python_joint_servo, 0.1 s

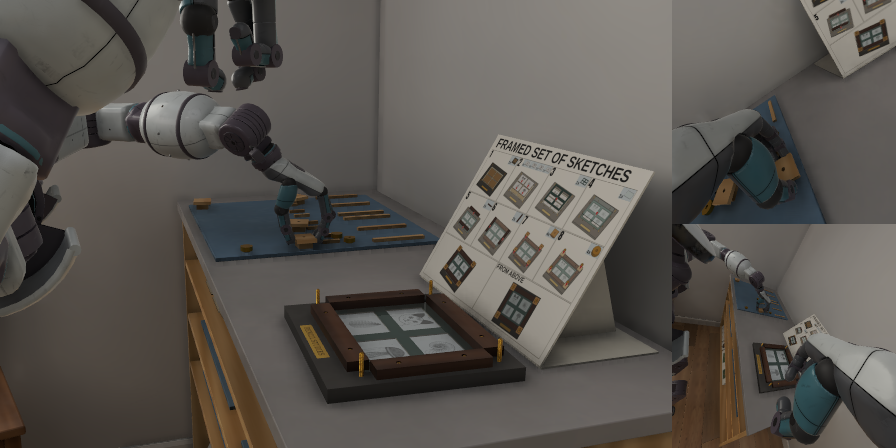R joints 141 97 -44 119 132 -104 -3, 342 -444 384, 0 0 -100, 71 71 0, 16, tips 24 32 133, 26 84 135, 8 55 93. L joints 135 72 -95 127 63 -68 57, 680 286 37, 0 0 -100, -100 7 0, 39, tips 22 -29 153, 29 -88 155, 5 -89 154. Torso joints 274. Base. Camera 167 -1109 427, 38 89 -24, 92 -39 0
right.servo_j([2.462, 1.695, -0.762, 2.079, 2.306, -1.817, -0.049])
right.gripper.move(0.016)
right.move_thumb(0.024, 0.032, 0.133)
right.move_index(0.026, 0.084, 0.135)
right.move_middle(0.008, 0.055, 0.093)
left.servo_j([2.349, 1.253, -1.664, 2.211, 1.104, -1.186, 0.989])
left.gripper.move(0.039)
left.move_thumb(0.022, -0.029, 0.153)
left.move_index(0.029, -0.088, 0.155)
left.move_middle(0.005, -0.089, 0.154)
torso.move(0.274)
base.move(0.000, 0.000, 0.000)

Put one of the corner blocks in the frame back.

right.servo_j([2.462, 1.695, -0.762, 2.079, 2.307, -1.816, -0.049])
right.move_middle(0.009, 0.055, 0.093)
left.servo_j([2.368, 1.251, -1.667, 2.210, 1.119, -1.194, 0.985])
left.gripper.move(0.024)
left.move_thumb(0.022, -0.040, 0.151)
left.move_index(0.029, -0.080, 0.153)
left.move_middle(0.006, -0.085, 0.153)
